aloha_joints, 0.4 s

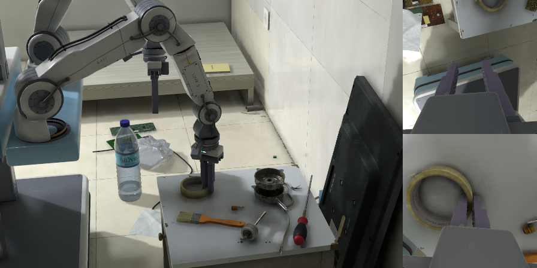R joints -12 58 103 0 20 -43, 699 -97 18, 0 0 -100, 82 -57 0, 7. L joints -10 18 133 32 33 -22, 572 62 206, -5 -29 -96, -6 -96 29, 33. Torso joints 297. Camera 475 -1714 996, 11 89 -44, 99 -14 -2
[-0.175, 0.321, 2.323, 0.566, 0.569, -0.388, 0.42, -0.207, 1.005, 1.793, 0.002, 0.342, -0.757, 0.09, 0.297]

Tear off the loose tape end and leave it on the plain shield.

[-0.095, 0.503, 2.221, 0.839, 0.643, -0.754, 0.42, -0.129, 0.965, 1.860, 0.435, 0.309, -1.163, 0.08, 0.297]
